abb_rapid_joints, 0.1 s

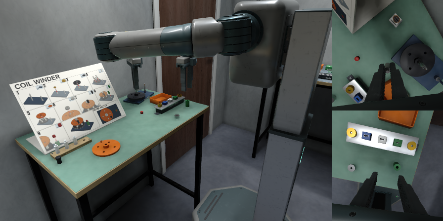R joints 78 17 -86 129 -99 98 -69, 394 -9 125, 0 0 -100, 1 -100 0, 48. L joints 85 26 -89 90 -95 89 -56, 650 112 118, -1 0 -100, 87 -50 -1, 12. Torso joints 773. Base. Camera -195 936 514, 55 -71 -43, -80 -60 -3
T_ROB_R: MoveAbsJ [78.1,16.7,-85.6,129.4,-98.8,98.0,-69.1], vmax, fine, tool0;
T_ROB_R: g_MoveTo 48.2;
T_ROB_L: MoveAbsJ [84.6,26.0,-89.1,89.7,-94.8,88.7,-56.2], vmax, fine, tool0;
T_ROB_L: g_MoveTo 12.3;
Set_torso [773.2];
Set_base [0.0,0.0,0.0];

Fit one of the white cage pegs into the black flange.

T_ROB_L: MoveAbsJ [85.2,16.5,-88.7,77.0,-94.7,88.8,-57.9], vmax, fine, tool0;
T_ROB_L: g_MoveTo 0.0;
